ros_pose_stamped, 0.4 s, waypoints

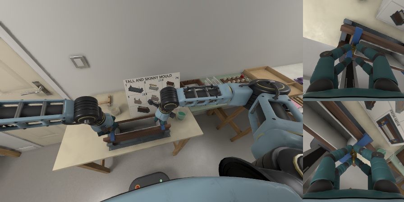R 397 -139 1069, 19 0 -98, 70 -71 13, 0, tips 19 -8 131, 19 7 131, -19 8 131, -19 -7 131. L 394 137 1093, 19 0 -98, 32 -95 7, 8, tips 19 12 131, 19 -12 131, -19 -12 131, -19 12 131. Base. Head -13 50. Camera 129 -17 1572, 62 -15 -77, -23 -97 0
right_pose: {position: {x: 0.3970, y: -0.1391, z: 1.0693}, orientation: {x: 0.920, y: 0.382, z: 0.086, w: 0.034}}
right_gripper: {position: 0.0000}
right_thumb: {thumb_x: 0.0186, thumb_y: -0.0082, thumb_z: 0.1308}
right_index: {index_x: 0.0186, index_y: 0.0069, index_z: 0.1306}
right_middle: {middle_x: -0.0186, middle_y: 0.0080, middle_z: 0.1306}
right_ring: {ring_x: -0.0186, ring_y: -0.0072, ring_z: 0.1308}
left_pose: {position: {x: 0.3939, y: 0.1375, z: 1.0933}, orientation: {x: 0.982, y: 0.165, z: 0.096, w: 0.018}}
left_gripper: {position: 0.0083}
left_thumb: {thumb_x: 0.0186, thumb_y: 0.0124, thumb_z: 0.1312}
left_index: {index_x: 0.0186, index_y: -0.0121, index_z: 0.1308}
left_middle: {middle_x: -0.0186, middle_y: -0.0123, middle_z: 0.1308}
left_ring: {ring_x: -0.0186, ring_y: 0.0124, ring_z: 0.1307}
base: {forward: 0.0000, left: 0.0000, turn_left: 0.000}
head: {pan: -0.233, tilt: 0.876}

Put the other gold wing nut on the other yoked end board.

right_pose: {position: {x: 0.3972, y: -0.1391, z: 1.0688}, orientation: {x: 0.989, y: 0.116, z: 0.094, w: 0.012}}
right_thumb: {thumb_x: 0.0186, thumb_y: -0.0005, thumb_z: 0.1277}
right_index: {index_x: 0.0186, index_y: -0.0063, index_z: 0.1240}
right_middle: {middle_x: -0.0186, middle_y: -0.0043, middle_z: 0.1252}
right_ring: {ring_x: -0.0186, ring_y: 0.0044, ring_z: 0.1252}
left_pose: {position: {x: 0.3936, y: 0.1373, z: 1.0931}, orientation: {x: 0.982, y: 0.164, z: 0.095, w: 0.017}}
left_gripper: {position: 0.0081}
left_thumb: {thumb_x: 0.0186, thumb_y: 0.0120, thumb_z: 0.1309}
left_index: {index_x: 0.0186, index_y: -0.0124, index_z: 0.1309}
left_middle: {middle_x: -0.0186, middle_y: -0.0121, middle_z: 0.1312}
left_ring: {ring_x: -0.0186, ring_y: 0.0127, ring_z: 0.1308}
head: {pan: -0.232, tilt: 0.874}
